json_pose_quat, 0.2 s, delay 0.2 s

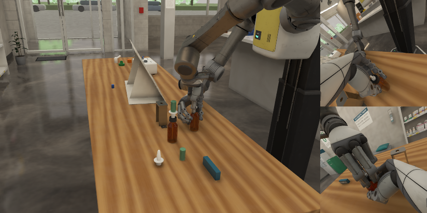R 494 243 54, -16 86 -47, 98 19 0, 31, tips 14 26 134, 25 71 135, 6 74 135, -11 72 131. L 493 244 99, -1 1 -100, 45 89 0, 35, tips 14 -25 134, 26 -76 136, 6 -76 135, -11 -43 71. Base. Camera 751 1196 500, -11 -92 -38, -99 12 1
{"right": {"position": [0.494, 0.243, 0.054], "rotation": [0.395, -0.547, -0.662, -0.327], "gripper": 0.031, "thumb": [0.014, 0.026, 0.134], "index": [0.025, 0.071, 0.135], "middle": [0.006, 0.074, 0.135], "ring": [-0.011, 0.072, 0.131]}, "left": {"position": [0.493, 0.244, 0.099], "rotation": [0.005, -0.230, -0.973, -0.002], "gripper": 0.035, "thumb": [0.014, -0.025, 0.134], "index": [0.026, -0.076, 0.136], "middle": [0.006, -0.076, 0.135], "ring": [-0.011, -0.043, 0.071]}, "base": [0.000, 0.000, 0.000]}

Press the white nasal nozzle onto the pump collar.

{"right": {"position": [0.494, 0.243, 0.050], "rotation": [0.396, -0.548, -0.661, -0.325], "gripper": 0.016, "thumb": [0.016, 0.058, 0.123], "index": [0.023, 0.054, 0.130], "middle": [0.006, 0.063, 0.131], "ring": [-0.010, 0.068, 0.130]}, "left": {"position": [0.492, 0.245, 0.141], "rotation": [0.002, -0.107, -0.994, 0.001], "gripper": 0.042, "thumb": [0.014, -0.022, 0.134], "index": [0.026, -0.080, 0.136], "middle": [0.006, -0.080, 0.135]}}
